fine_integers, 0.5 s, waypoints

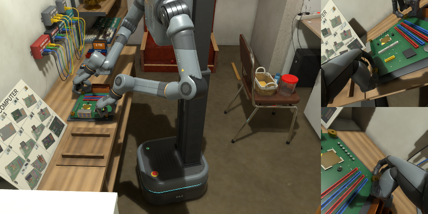R 507 -81 30, 0 -1 -100, 100 -3 0, 6, tips 14 30 107, 25 61 109, 6 44 66, -13 41 58. L 393 154 30, 0 1 -100, -100 8 0, 5, tips 19 -31 107, 25 -62 109, 6 -44 66, -13 -41 58. Base. Camera 366 1248 872, -18 -78 -60, -97 23 0
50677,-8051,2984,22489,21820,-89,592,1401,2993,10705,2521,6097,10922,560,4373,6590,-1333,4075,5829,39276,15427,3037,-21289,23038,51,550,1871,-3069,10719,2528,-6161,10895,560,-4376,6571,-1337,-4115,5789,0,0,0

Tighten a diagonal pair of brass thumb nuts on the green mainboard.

50388,-8208,2999,27561,14910,-169,0,2097,4816,9921,2422,4207,9741,560,4473,6390,-1341,4251,5658,39412,15150,2940,-14123,28061,-46,0,2033,-4760,9881,2428,-4346,9760,560,-4476,6371,-1325,-4134,5748,5,0,-4
